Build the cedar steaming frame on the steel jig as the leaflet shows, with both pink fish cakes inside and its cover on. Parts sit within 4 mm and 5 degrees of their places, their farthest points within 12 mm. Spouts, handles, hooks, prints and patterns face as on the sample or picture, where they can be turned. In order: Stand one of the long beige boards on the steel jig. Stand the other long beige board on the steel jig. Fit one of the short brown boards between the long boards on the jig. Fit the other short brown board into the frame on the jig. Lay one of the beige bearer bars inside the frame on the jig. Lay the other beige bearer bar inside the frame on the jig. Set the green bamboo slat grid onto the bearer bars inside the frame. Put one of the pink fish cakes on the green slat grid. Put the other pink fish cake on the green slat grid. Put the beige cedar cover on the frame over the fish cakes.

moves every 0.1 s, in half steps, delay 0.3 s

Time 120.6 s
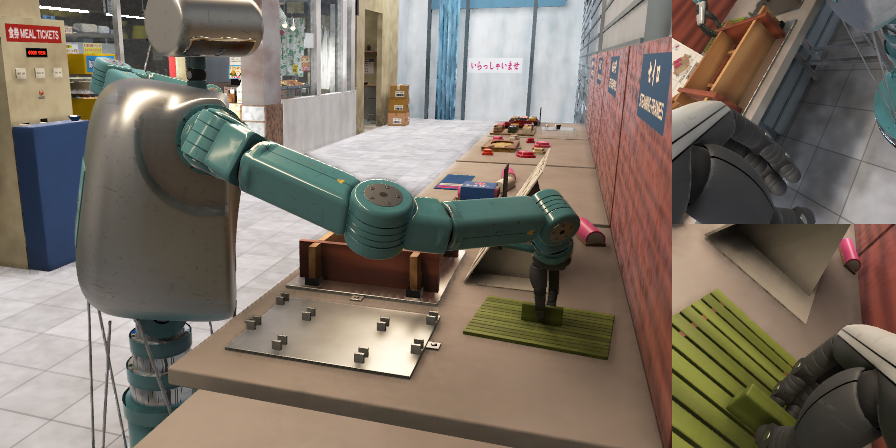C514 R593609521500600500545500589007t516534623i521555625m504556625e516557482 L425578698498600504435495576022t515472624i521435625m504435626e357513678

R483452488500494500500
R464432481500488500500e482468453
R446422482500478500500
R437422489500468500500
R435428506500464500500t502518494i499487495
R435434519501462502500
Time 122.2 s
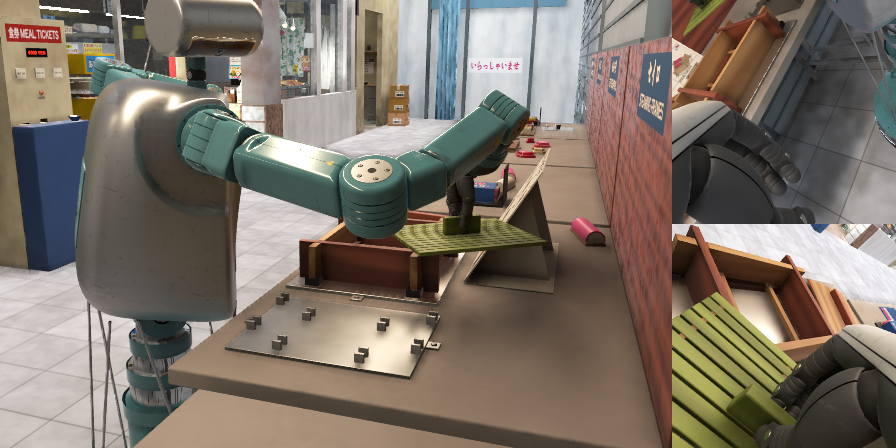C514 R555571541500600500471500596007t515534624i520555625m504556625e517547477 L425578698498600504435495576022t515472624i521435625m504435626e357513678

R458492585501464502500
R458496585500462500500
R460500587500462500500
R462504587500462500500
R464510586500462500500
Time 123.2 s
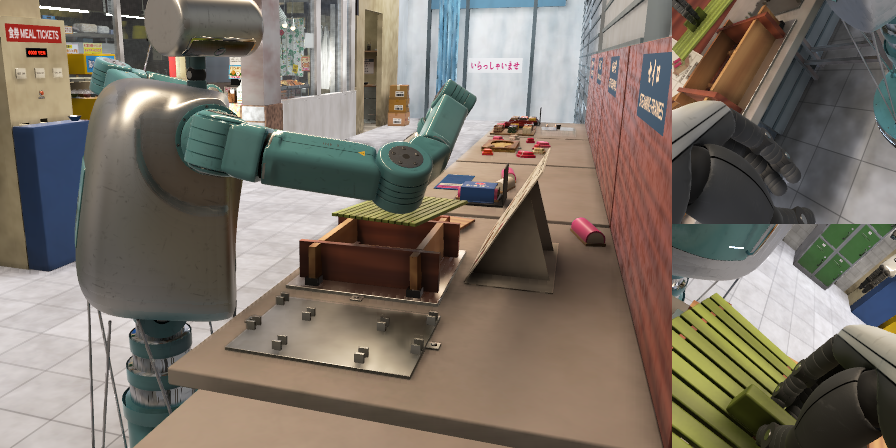C514 R534570584500600499417500556007t515534624i520555625m504556625e527548516 L425578698498600505435495576022t515472624i521435625m504435626e357513678

R488548533502488499500e494502528
R496534511502494499500e498502507
R500518500
hold
hold
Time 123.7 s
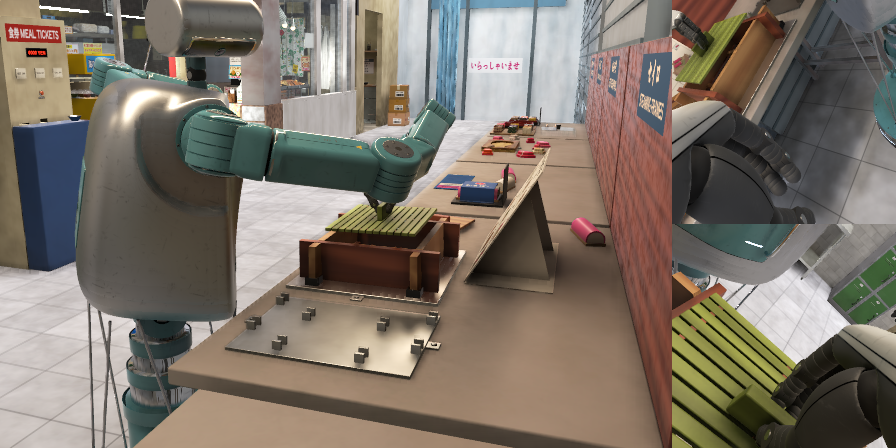C514 R527581602500600500406500534007t515534624i520555625m504556625e525548534 L425578698498600504435495576022t515472624i521435625m504435626e357513678

hold
R502506499499502506500
R504514499499502508500
R503520500499500506500
R500524500
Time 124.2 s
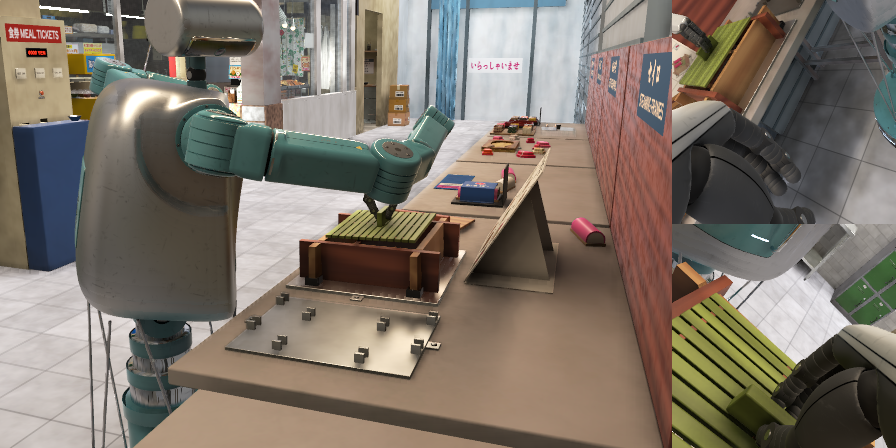C514 R527584602500600500406500533007t515534624i520555625m504556625e525548534 L425578698498600504435495576022t515472624i521435625m504435626e357513678

R500536500
R502546499
R502550499
R500546500
R501534502500500500500
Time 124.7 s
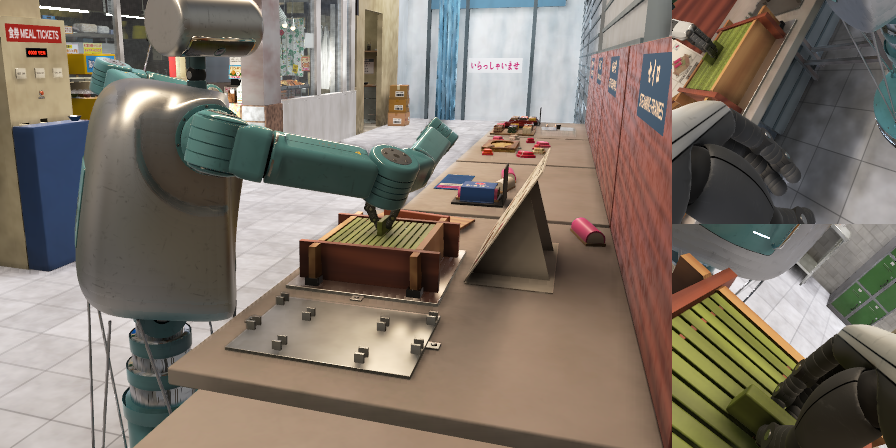C514 R528590602496600500406496534007t515534624i520555625m504556625e524552535 L425578698498600504435495576022t515472624i521435625m504435626e357513678

R501520502
R502510499
hold
hold
hold
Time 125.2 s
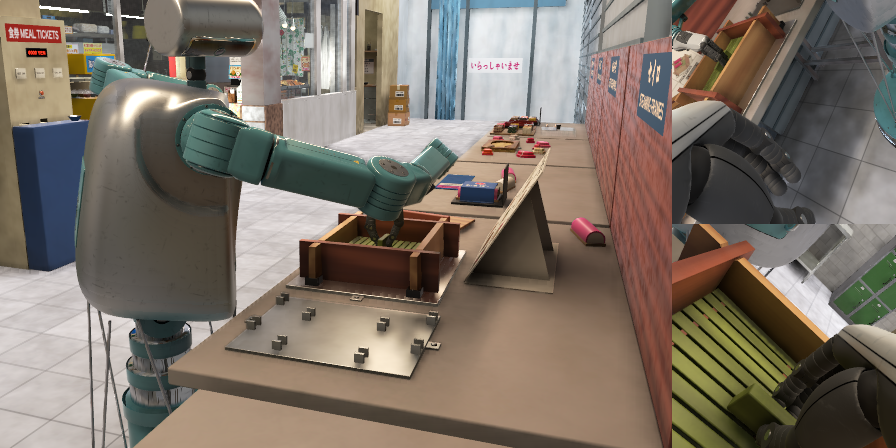C514 R528600602496600500406496534007t515534624i520555625m504556625e522556535 L425578698498600504435495576022t515472624i521435625m504435626e357513678

R503508500
R504506502
R505506503
R505506503
hold
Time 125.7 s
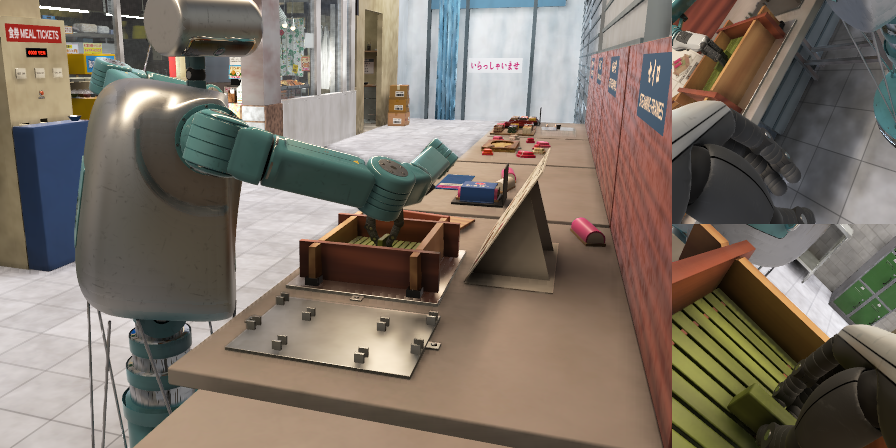C514 R528600602496600500406496534007t515534624i520555625m504556625e522556536 L425578698498600504435495576022t515472624i521435625m504435626e357513678

hold
R502496496 L513498484500502500500t500501500i500499500m500499500
R501484494 L528498467498504501500
R501464494 L544496449496508501500
R500446497e509470495 L556494432496514501500
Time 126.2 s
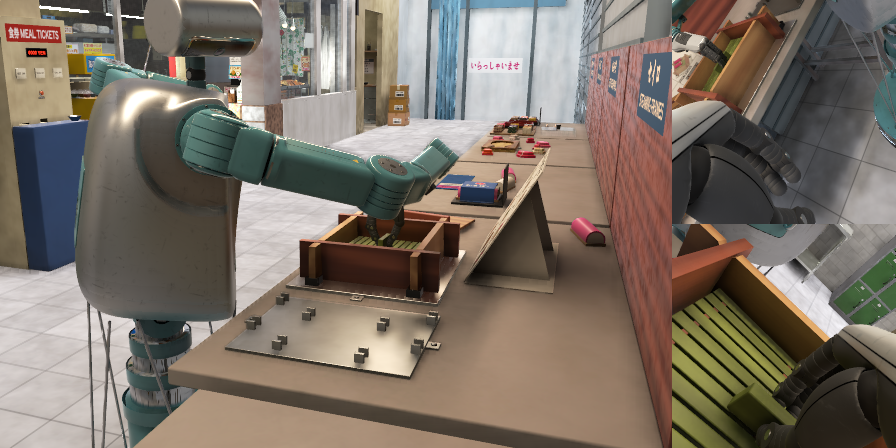C514 R528600602496600500406496534007t515534624i520555625m504556625e522556536 L425578698498600504435495576022t515472624i521435625m504435626e357513678

R500426497e512458496 L562494421493520501500
R507416489e516446487 L567496418491522502500
R518430462500500497500e518454465 L570498418490524503500
R533452432e516472443 L570498415490526500500
R539472415e511486434 L570498415489524499500
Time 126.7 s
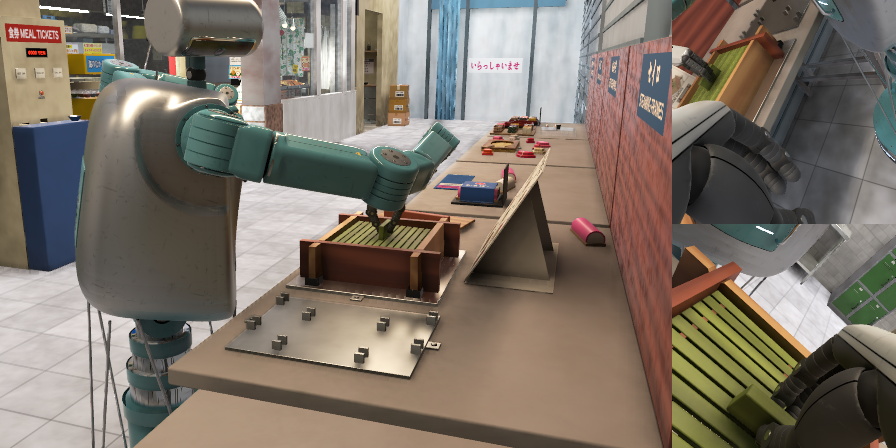C514 R528586601496600500406496534007t515534624i520555625m504556625e525548534 L439577681497600501445498584024t515472624i521434625m504434626e365516686

R539480412499500498500 L569498416490524500500
R540486413500500497500 L569500416490524500500
R542488415t501517494i500489496e504480435 L569502416489524499500
R537488419499498498500e502474442 L571502417489524499500
R532484431e498474453 L571502417489524499500
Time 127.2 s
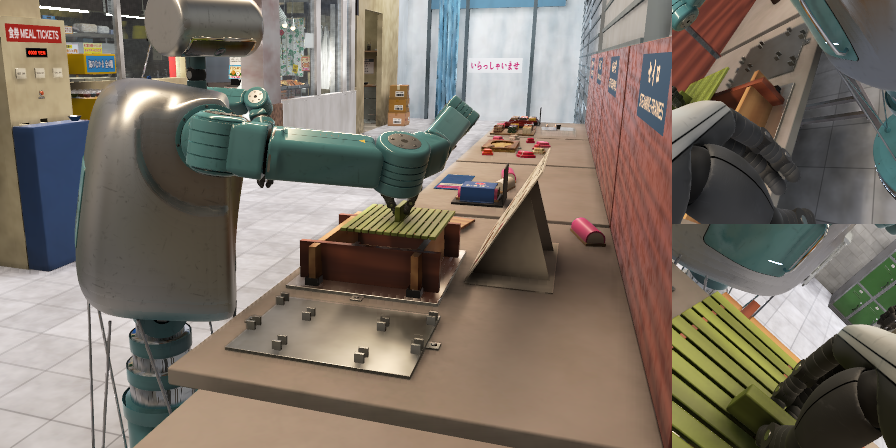C514 R537576582498600500406499534007t515534624i520555625m504556625e528543517 L458576658494600493466505594024t515472624i521434625m504434626e390534701

R524488450e496474467 L569506416487526497500
R516492466500500500500 L567508415487526497500
R507496484 L569508416489524496500e619538463
L569510416489522496500e612530454
L569512416489524496500e604530444
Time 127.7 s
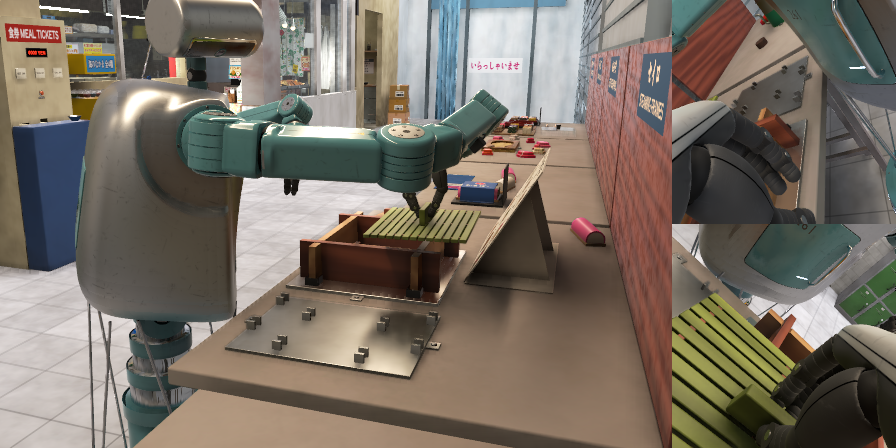C514 R546573564499600500406499533007t515534624i521555625m504556625e528537506 L476578635492598484488515598024t515472624i521434625m504434626e425554699

Rt501516495 L567516418488524494500e598528436
L567520418488524494500e590524430
R500498500 L567524418488522494500e583520425
L567530420488522494500
Ri499490496 L562540424488520494500
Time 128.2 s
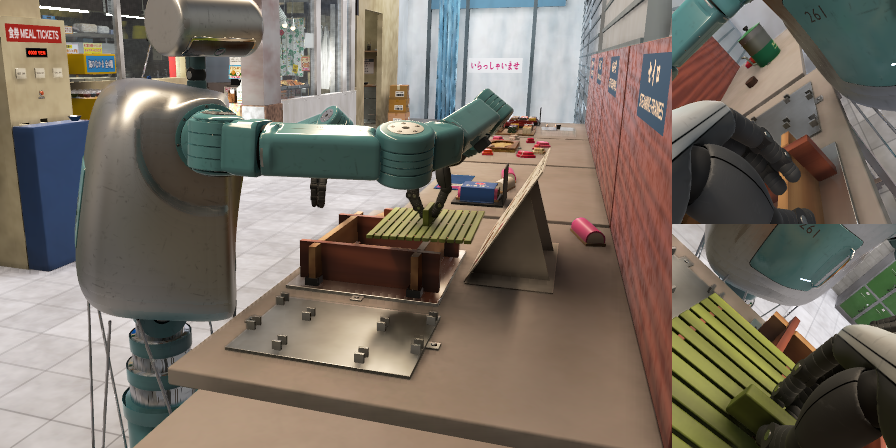C514 R547573563499600500406499533007t515534624i521555625m504556625e528537505 L495581612490597476511525596024t515472624i521434625m504434626e453562684

L551550436491516495500
L539558453495510497500
Rt501515495i500490496m501495498 L521550475497506497500
L508538491
L502520499
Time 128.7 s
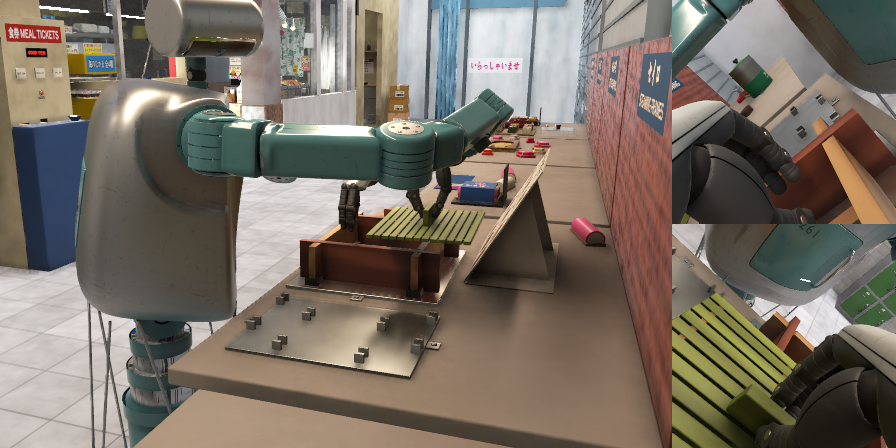C514 R547573563499600500406499533007t515534624i520556625m504556625e528537505 L511591592488594468529534589024t515472624i521434625m504434626e468567663

hold
hold
hold
hold
L494514499
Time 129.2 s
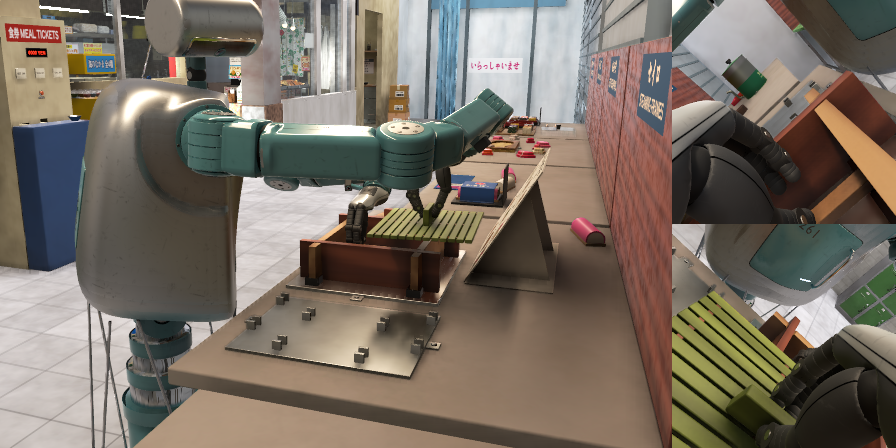C514 R547573563499600500406499533007t515534624i521555625m504557625e528537505 L513598590489594468531534589024t515472624i521434625m504434626e469569661

L490530498
L492536496
L495530497t500497500i500503500m500504500
L497522497t500495500i500505500m500506500
L499516498m500506500
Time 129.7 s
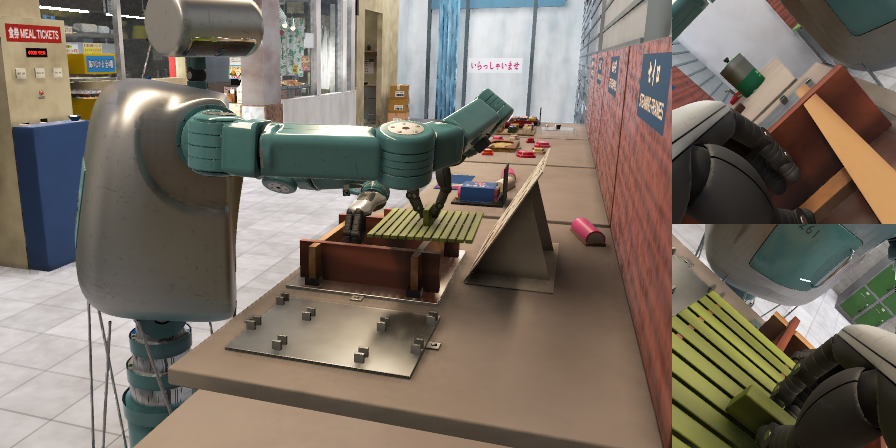C514 R547573563499600500406499533007t515534624i521555625m504557625e528537505 L511602590489594468531534589024t515472624i521434625m504434626e468570661

L500508500t500496500i500505500m500506499
L500504500t500496500i500505500
Lt500501500i500503500m500501500
Lt501495498i499502499m500502499
Lt501489496i499505497m500504498
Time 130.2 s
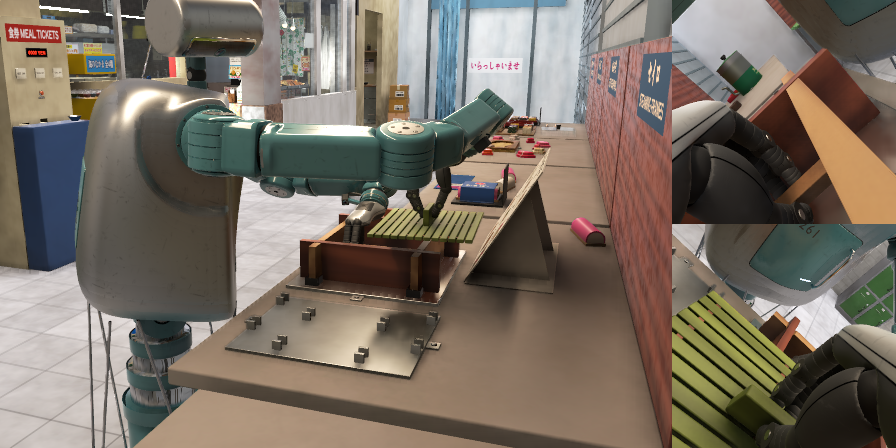C514 R547573563499600500406499533007t515534624i521555625m504557625e528537505 L511607590489594468531534589012t515468624i521440625m504441625e466573660

Lt502484495i499508497m500505498
L501500502502500499500t501486496m500505498
L503498503506500498500i500508497
L501502502510500497500m500506498e505484506
L499504498512500496500
L497506497512500496500
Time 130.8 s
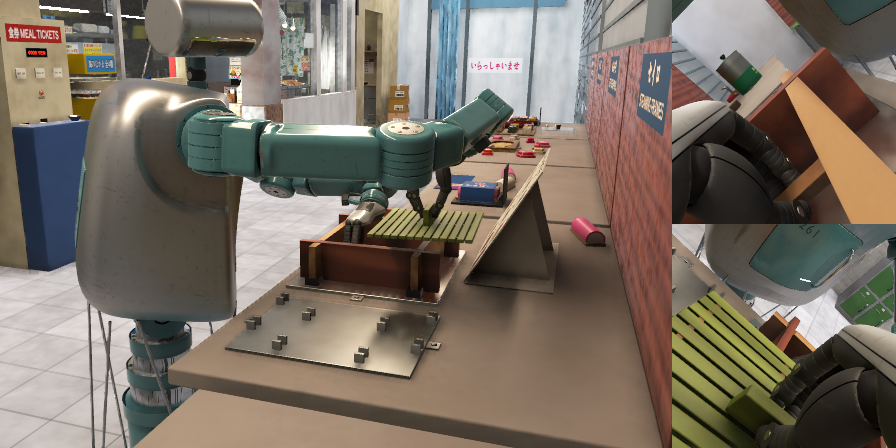C514 R547573563499600500406499533007t515534624i521555625m504557625e528537505 L511607590489594469531533589009t515465624i521441625m504441625e467572660

L497508497510500497500
hold
L499504498
hold
Rt502515495m500494497
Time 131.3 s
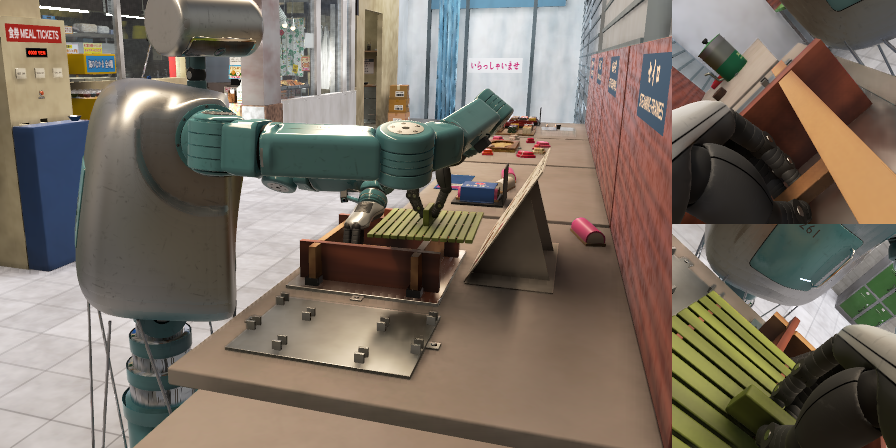C514 R547573563499600500406499533007t515534624i521555625m504557625e528537505 L511608590493597478532523592009t515466624i521442625m504441625e468570660

hold
hold
L500500500t501493498i500504499m500503499
Lt500499500i500501500m500501500
L500500500498500501500t500501500i500499500m500499500
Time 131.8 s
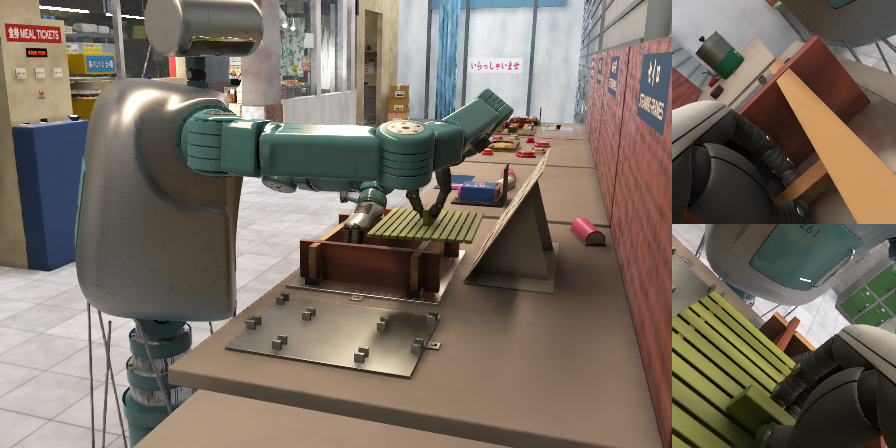C514 R547573563499600500406499533007t516534624i521556625m504556625e528537505 L511608590493597478532523592009t515466624i521442625m504441625e468570660

L500500500496500501500t500502500i500498500m500498500
L498500501494500502500t500502500i500498500m500498500
L501498502493500503500t500502500i500497500m500497500
L504492502491500502500t500506500i500494500m500492500
L507482499491500502500i500494500
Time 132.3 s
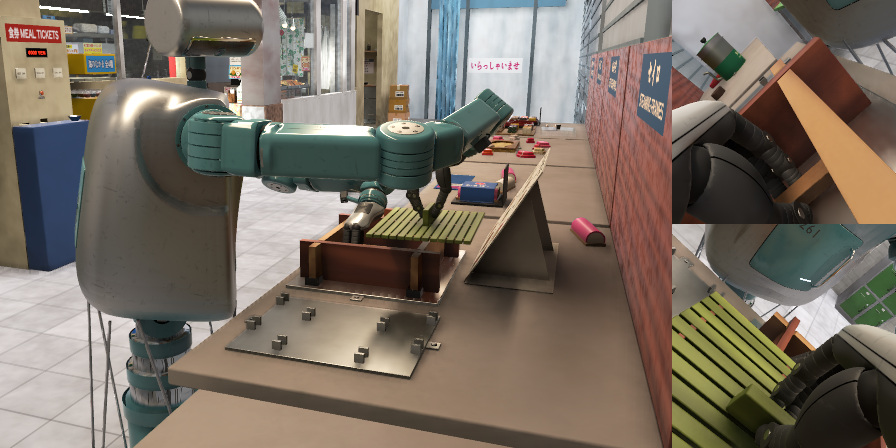C514 R547573563499600500406499533007t516534624i521556625m504556625e528537505 L511608590492597477532525591014t515468624i522440625m504440626e467571660

L513468500490500503500
L517460499493500503500
L517460499i500499500
L516466500498500501500
L508480501
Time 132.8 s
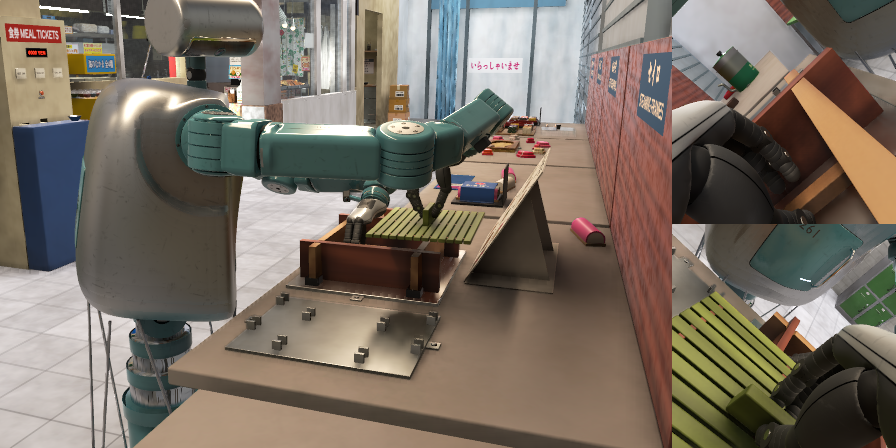C514 R547573563499600500406499533007t516534624i521556625m504556625e528537505 L513603590489594469532533589027t514474624i522433625m504432626e469570659

hold
hold
L500482500
L501460504500498500500
L513444523500494500500
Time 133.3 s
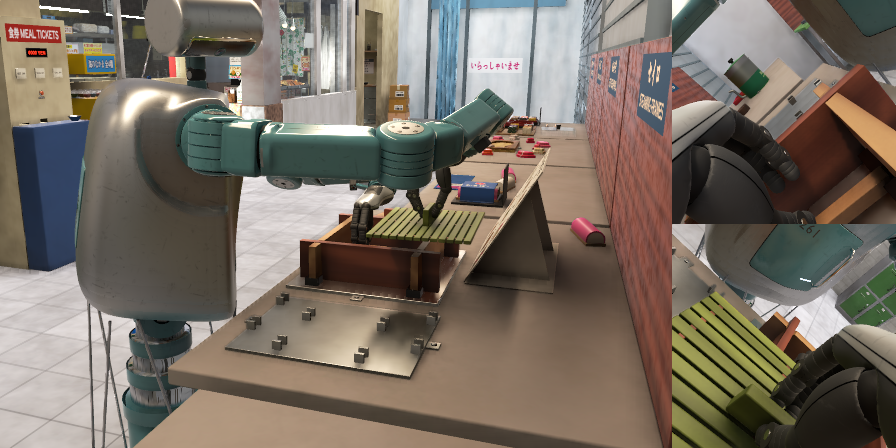C514 R547573563499600500406499533007t516534624i521556625m504556625e528537505 L516598589488594468531534589027t514474624i522432625m504431626e471567658

L520442543503486503500
L512452565504476505500e482474554
L496466578505468506500e461484573
L483476583505464506500e446494580
L474482580506464508500e436496577
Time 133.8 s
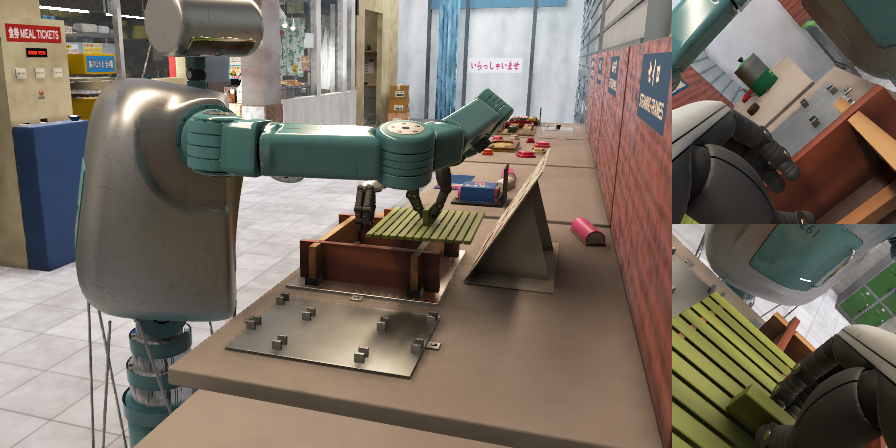C514 R547573563499600500406499533007t516534624i521556625m504556625e528537505 L518587594489594468526534590027t514474624i522432625m504431626e471563661

L470486578506464508500
L468488578506464508500
L462490577508464507500
L459492574508464507500
L458492572509464505500
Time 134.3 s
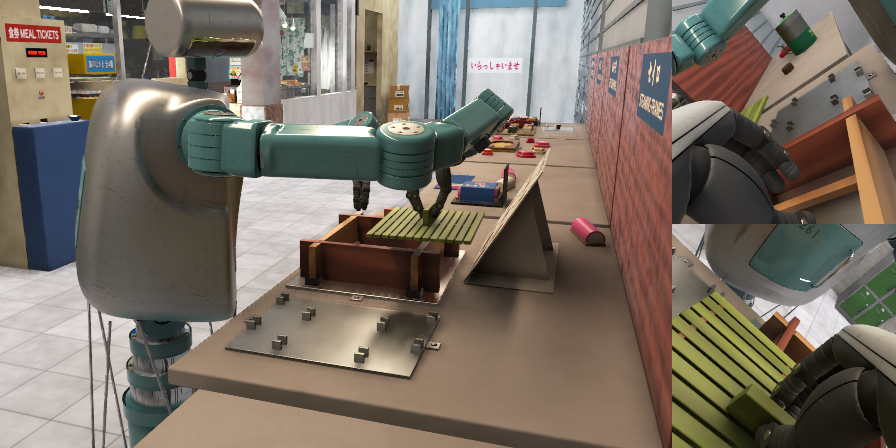C514 R547573563499600500406499533007t516534624i521556625m504556625e528537505 L513580618495595471490529595027t514474624i522432625m504431626e453560685

R500500503 L455492572509466505500
R493502516 L454492571509466505500e410466542
R482504532 L453494569509464505500
R472506554500502500500 L450492569511464504500
R465508572 L449494567512466506500
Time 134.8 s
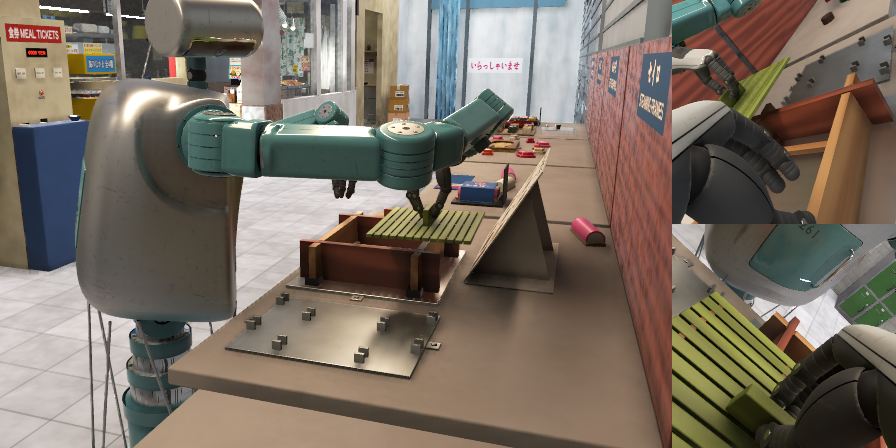C514 R547573563499600500406499533007t516534624i521556625m504556625e528537506 L502578638499597477458520588027t514474624i522432625m504431626e429554698

R461508583501502502500 L448494566512466506500
R460508587501502502500e500504557 L448492566513466503500
R457508586501502502500e498500558 L445490562514466501500
R457510586501502502500e495502561 L441492561514466504500
R460518578e492508558 L440492556513470503500
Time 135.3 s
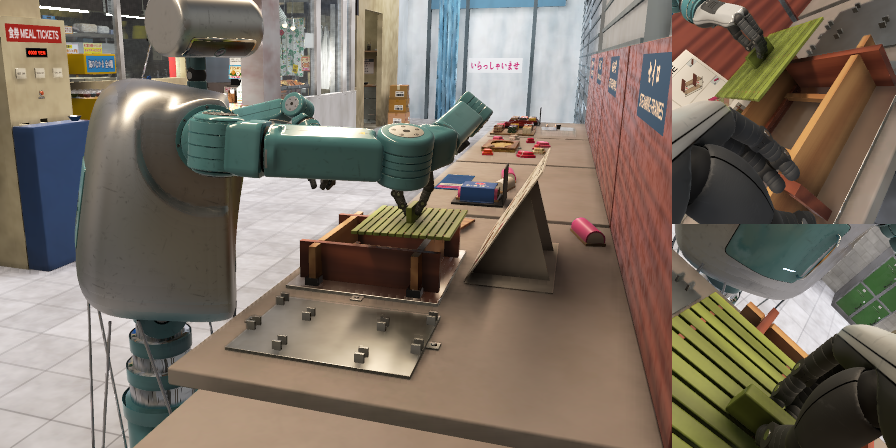C514 R539575578499600500406499534007t516534624i521556625m504556625e528539515 L490576655500599487433510573027t514474624i522432625m504431626e409545703

R468526565501502502500e491512549 L443490551511474501500
R482528538 L455492539507484502500
R494526515 L469494525504492502500
R500516503 L486498511
hold
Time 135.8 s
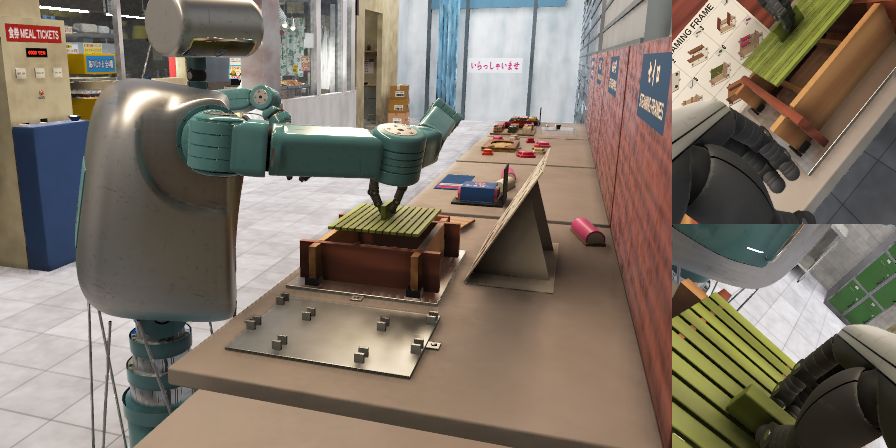C514 R528581601497600500407497536007t516534624i521556625m504556625e526541532 L473574672501600500413501550027t514474624i522432625m504431626e382528698

hold
R500506500500498500500t502516494i499491497 L500500500
R500514500501496502500
R500522500501496502500
R500526500500498500500i500489496
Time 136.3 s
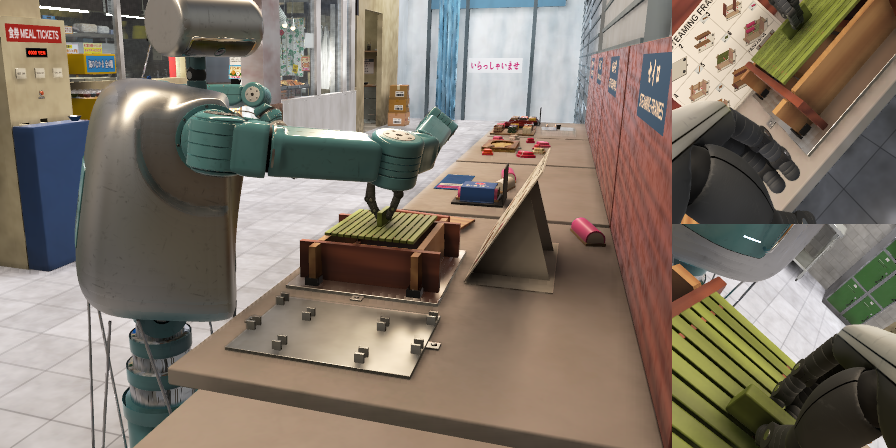C514 R528584602497600501407497536007t516534624i521556625m504556625e526543532 L470573674500600501412500548027t514474624i522432625m504431626e379527697

R500536500
R502556499
R502564499t501517494i499488495m500494497
R503582497t500518494i499486494m500495498
R505502503500500500500t501519494
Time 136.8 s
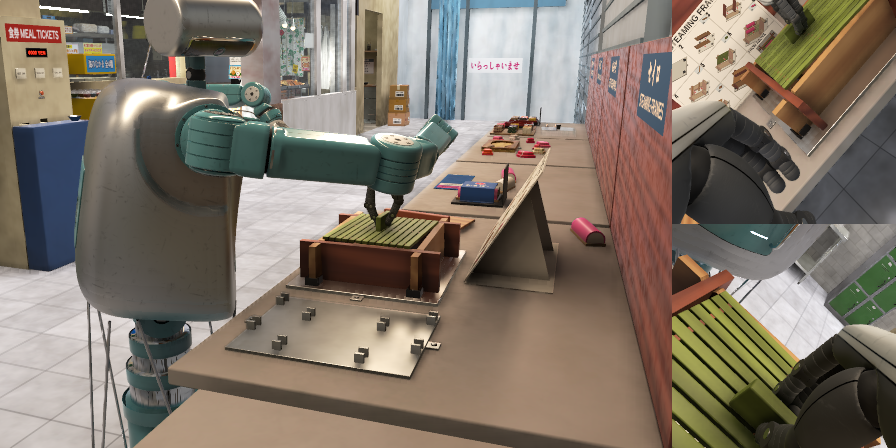C514 R527588602497600502406496534006t517535623i521556626m504556624e526545533 L470573674500600501412500548027t514474624i522432625m504431626e379527697

hold
Ri498486494
hold
hold
R500500500
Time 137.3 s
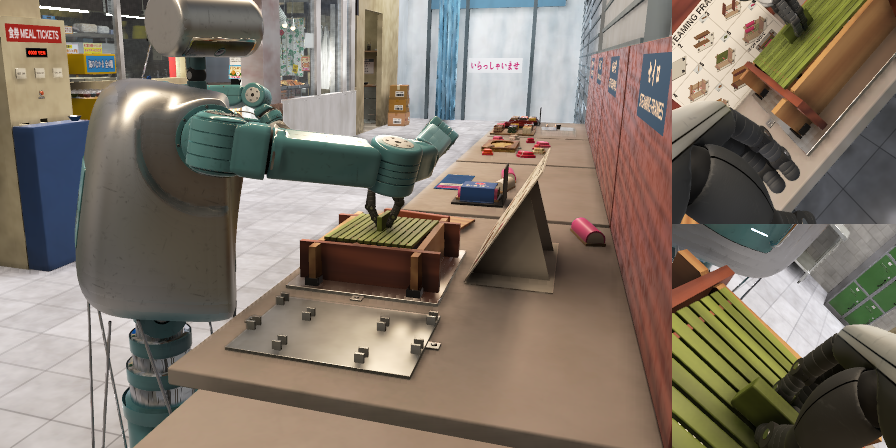C514 R528588603497600502406496534006t517534624i522555625m504556624e526546533 L470573674500600501412500548027t514474624i522432625m504431626e379527697

R500496500
R500490500
R500484500t501517494i499487495
hold
hold
hold
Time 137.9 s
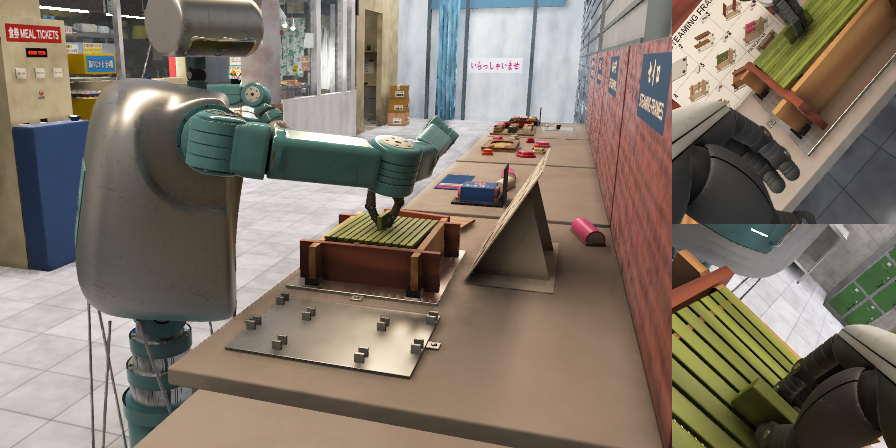C514 R528587602497600502406496534007t516534624i522556625m504556625e526545533 L470573674500600501412500548027t514474624i522432625m504431626e379527697

R499502496500496500500t501515495i498488496m501495498
R498508494500494500500
R497518497i498489495
R499526498500498500500t501514495
R500536500m500496497
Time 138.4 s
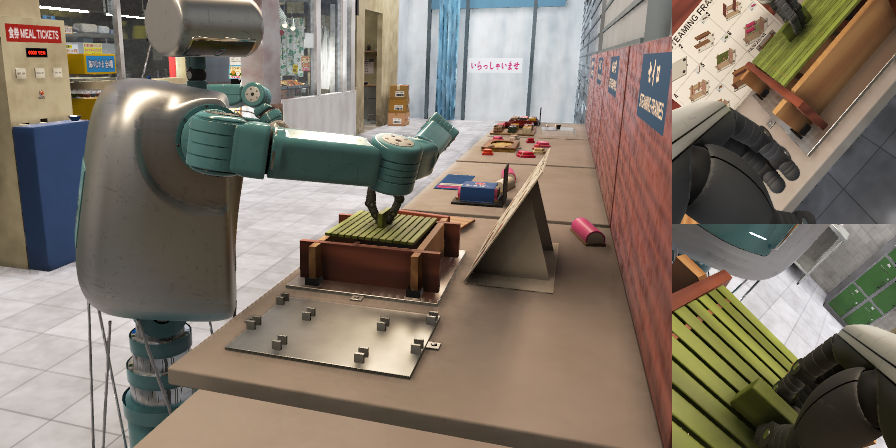C514 R528587602497600503405496532007t516534624i522556626m504556625e526546533 L470573674500600501412500548027t514474624i522432625m504431626e379527697

R500546500
R501550502t501516495m500495498e494518502
R500546500t502518494i499487495m500494498e494516502
R502534499t502519493i499486494e496512501
R502522499m500494497
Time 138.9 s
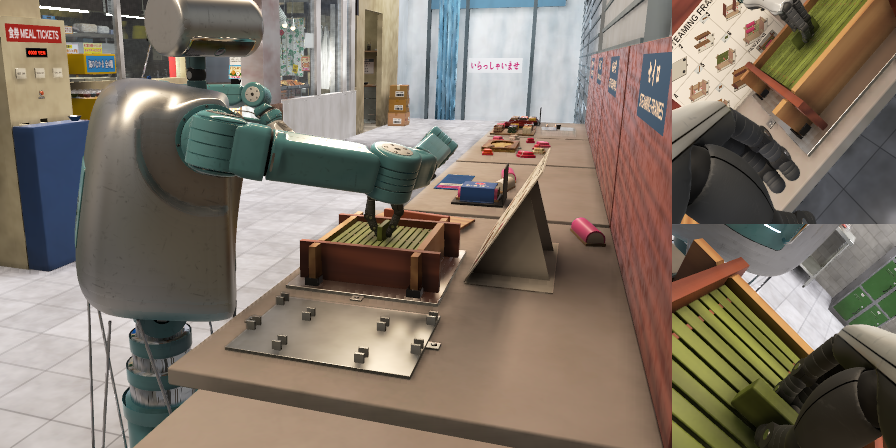C514 R528596602497600502405496531007t516534624i521556625m505556624e525550533 L470573674500600501412500548027t514474624i522432625m504431626e379527697

Rt502517494i499487495
R500502500
hold
hold
Rt501508498i500494498m500497499 L500500500500494500500
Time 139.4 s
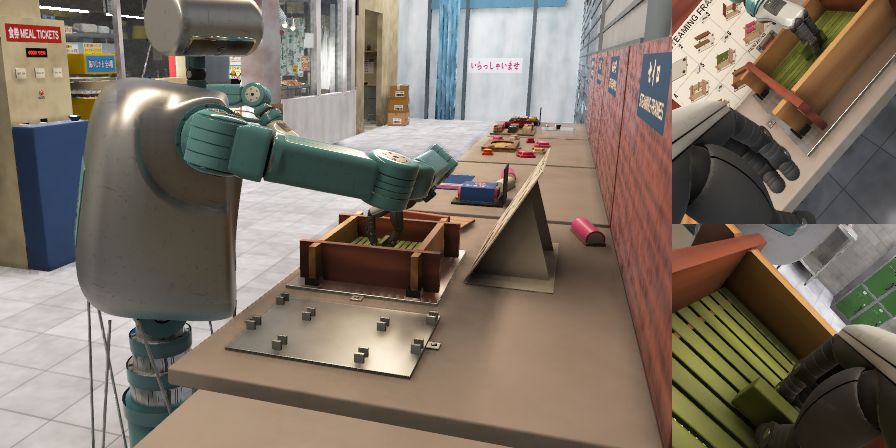C514 R528603602497600503405496531006t516534624i521556626m504556625e524552533 L470573674500600501412500548027t514474624i522432625m504431626e379526697

R500500500t500501500i501500500m500499500 L500500500500488500500
Rt500499500i500501500m500501500 L500500500500480500500
R501496502t500499500i499502500m500502500 L500500500500472500500
R500480500t500498500i499502500m500502500 L500500500500468500500
R500462500t500498500i500502500m500503500 L500500500500466500500
R500440500t500493500i500508500m500508500 L500500500500466500500
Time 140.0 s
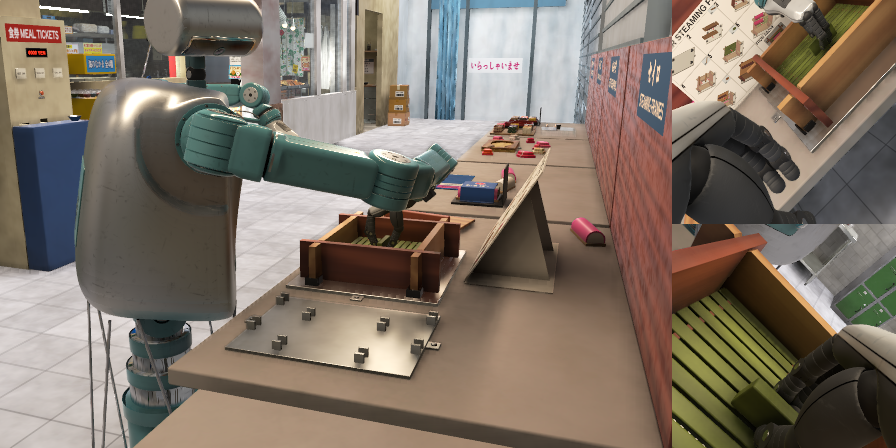C514 R528603602497600503405496531009t516533624i521557626m504557625e524552533 L470573674500600501409500541027t514474624i522432625m504431626e378525696

R500428500t499495500 L500500500500468500500
R500440500t499498500 L500500500500470500500
R500462500 L500500500500472500500
R500482500m500501500 L500500500499478498500
L500500500500488500500
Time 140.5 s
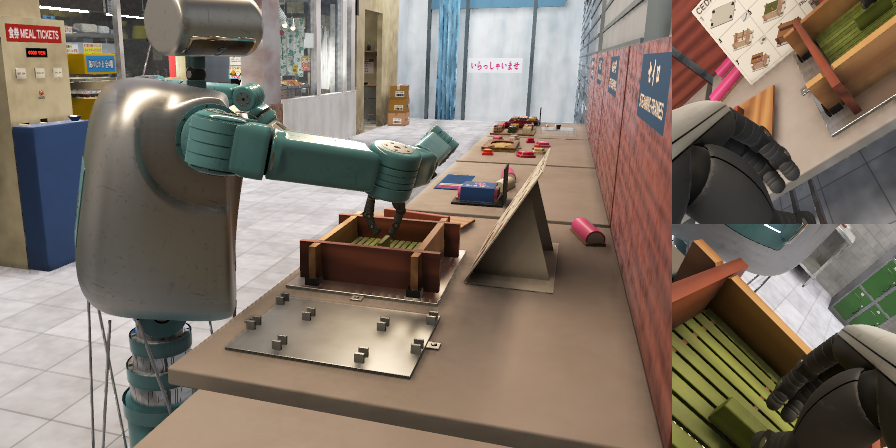C514 R528589602497600503405496531024t516527624i520565626m504565625e525546533 L470573674500600501400500508027t514474624i522432625m504431626e376523695

L500500500500494500500
Ri501500499
hold
hold
hold
